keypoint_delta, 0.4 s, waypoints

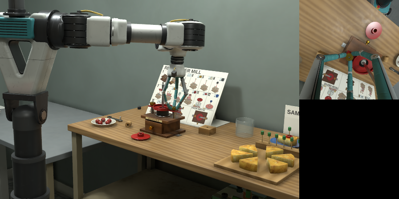R 118 434 1819, -4 100 4, -75 -5 66, 20, tips 0 -16 198, 17 5 199, -11 11 199. Base. Camera 566, 0 21 98, 100 -1 0

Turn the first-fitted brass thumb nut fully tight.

R499499499501500491499499509t500527489i459489481m527472483 B500500500
